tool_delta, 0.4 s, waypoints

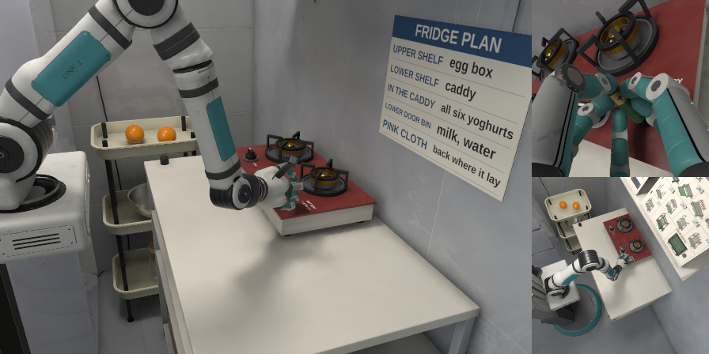R 76 497 1014, 57 31 76, -18 95 -25, 23, tips 0 -19 145, 12 -3 145, 12 14 145, -13 17 145, -13 -4 146. Base. Camera 626, 1 42 91, 100 -2 0

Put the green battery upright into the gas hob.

R500508506499500500485t500502499i491499496m494501499r507501498l511498494 B500500500
